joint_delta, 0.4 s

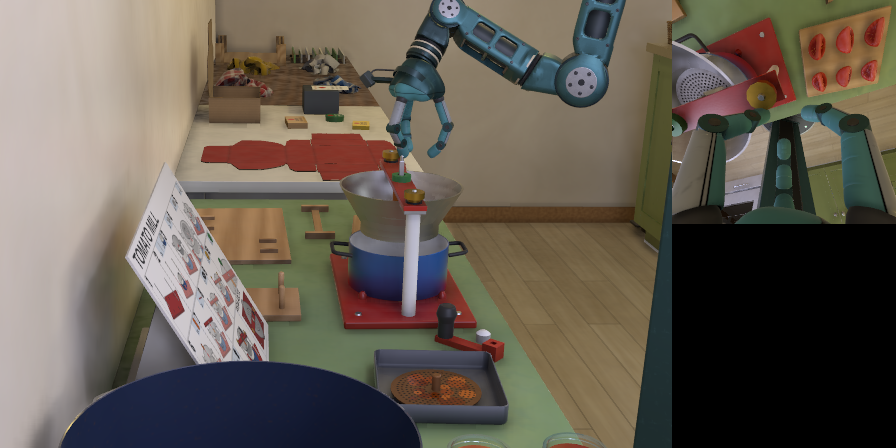R joints -17 1 118 34 -95 131, 372 152 980, 0 0 -100, -23 -97 0, 45, tips 0 -28 151, 28 16 152, -28 16 152. Torso joints 820. Base. Camera -389 1666 1356, 50 -82 -30, -85 -53 2

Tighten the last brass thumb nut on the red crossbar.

R461522473485525526505t500492502i500500500m500500500 B500500500
